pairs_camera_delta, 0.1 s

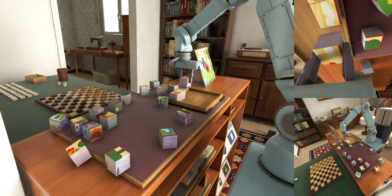R 162 -91 850, -1 94 34, -79 -21 57, 39. Base. Camera 309, 0 -94 -34

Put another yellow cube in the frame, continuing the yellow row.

position x=-1 y=+1 z=+0 rotation rx=-0.3 ry=-0.1 rz=+0.2 grip=-10
